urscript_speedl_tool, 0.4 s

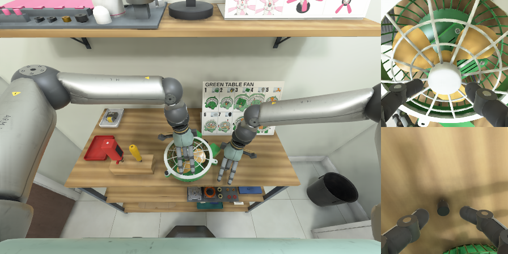R 169 658 324, -15 99 -5, -24 -9 -97, 34, tips 0 -27 144, 23 102 129, 0 25 147, -23 101 131. L -12 562 332, 15 99 -4, 0 4 100, 47, tips 0 33 145, 23 -102 129, 0 -32 146, -23 -102 129. Base. Head 0 50. Camera 696, 0 77 64, 100 0 0

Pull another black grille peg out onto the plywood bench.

speedl(in_tool([-0.038, 0.021, -0.186, -0.01, -0.01, -0.04]), a=5) # right
rq_move(154) # right
set_thumb([0.000, -0.010, 0.000]) # right
set_index([0.000, 0.000, 0.000]) # right
set_middle([0.000, 0.007, 0.000]) # right
set_ring([0.000, 0.000, 0.000]) # right
speedl(in_tool([0.021, 0.133, -0.063, 0.13, 0.07, 0.54]), a=5) # left
rq_move(191) # left
set_thumb([0.000, -0.012, 0.000]) # left
set_index([0.000, 0.000, 0.000]) # left
set_middle([0.000, 0.013, 0.000]) # left
set_ring([0.000, 0.000, 0.000]) # left
set_base([0.000, 0.000, 0.000])
set_head([0.00, 0.00])
